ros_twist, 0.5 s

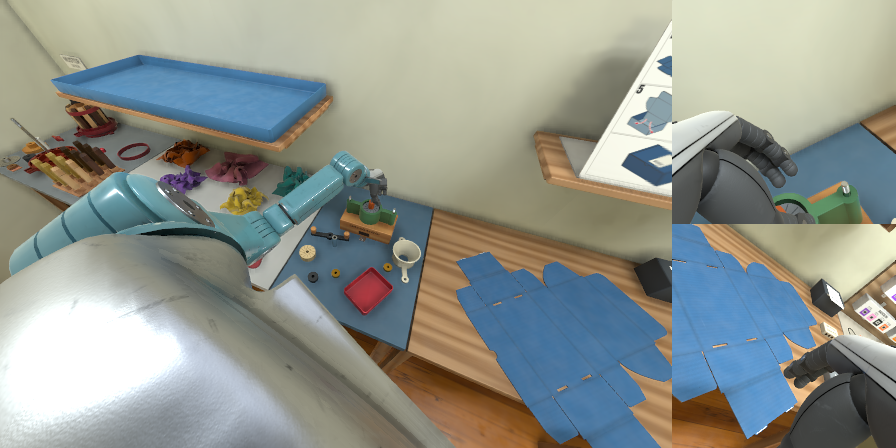R 385 -398 155, 0 0 -100, 100 0 0, 96, tips 15 -12 123, 21 106 124, 4 106 125. L 562 355 187, 21 -30 -93, -89 -45 -5, 36, tips 15 -21 124, 24 -72 125, 6 -72 125. Base. Head 47 50. Camera 82 56 699, 44 47 -77, 73 -68 0

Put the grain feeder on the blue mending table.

right_twist: {linear: {x: 0.000, y: 0.000, z: 0.000}, angular: {x: 0.00, y: 0.00, z: 0.00}}
right_gripper: {position: 0.096}
right_thumb: {thumb_x: 0.000, thumb_y: 0.000, thumb_z: 0.000}
right_index: {index_x: 0.000, index_y: 0.000, index_z: 0.000}
right_middle: {middle_x: 0.000, middle_y: 0.000, middle_z: 0.000}
left_twist: {linear: {x: 0.005, y: 0.057, z: -0.059}, angular: {x: -0.15, y: 0.01, z: 0.53}}
left_gripper: {position: 0.035}
left_thumb: {thumb_x: 0.000, thumb_y: 0.000, thumb_z: 0.000}
left_index: {index_x: 0.000, index_y: 0.000, index_z: 0.000}
left_middle: {middle_x: 0.000, middle_y: 0.000, middle_z: 0.000}
cmd_vel: {linear: {x: 0.000, y: 0.000}, angular: {z: 0.000}}
head: {pan: 0.00, tilt: 0.00}
